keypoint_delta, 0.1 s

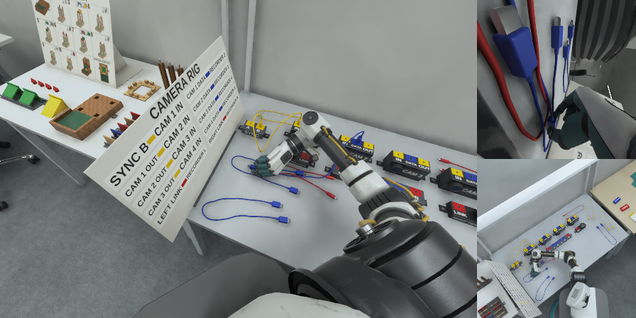R 78 608 424, -77 58 26, -32 0 -95, 8, tips 15 30 124, 15 63 125, 6 43 74, -10 40 66, -21 39 60. Base. Head -29 50. Camera 1403, 2 80 60, 100 -3 0

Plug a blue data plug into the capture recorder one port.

R500504500502501504499501496t500499500i500501500m500500500r500500499l500500500 B500500500
